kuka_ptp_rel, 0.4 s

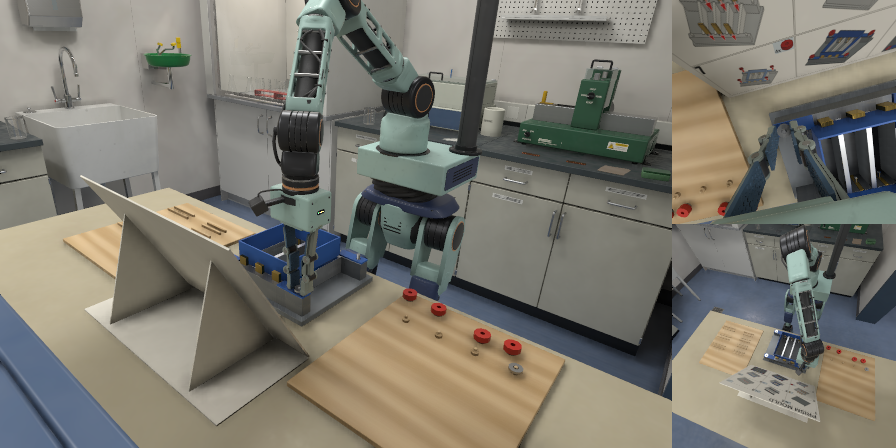R joints 8 50 30 90 -31 49 35, 569 121 84, 0 0 -100, -1 -100 0, 22. Torso joints 439. Base. Camera 1103 628 521, -72 -57 -40, -63 77 3

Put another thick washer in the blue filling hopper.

PTP_REL {A1 0.03, A2 0.38, A3 -0.30, A4 0.38, A5 -0.26, A6 -1.14, A7 0.10}
GRIP(0.0)
